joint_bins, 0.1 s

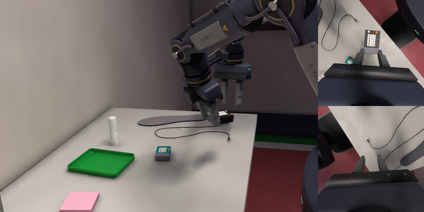R joints 23 14 30 107 -26 64 -54, 408 -231 883, 1 7 -100, 95 -30 -1, 36. L joints -17 30 10 94 -1 63 75, 422 0 907, -13 -36 -92, -75 65 -14, 41. Torso joints 386. Camera 197 892 1241, 37 -88 -31, -93 -37 -6

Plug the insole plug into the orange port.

131 130 130 129 131 125 112 84 125 124 124 133 128 120 141 72 128
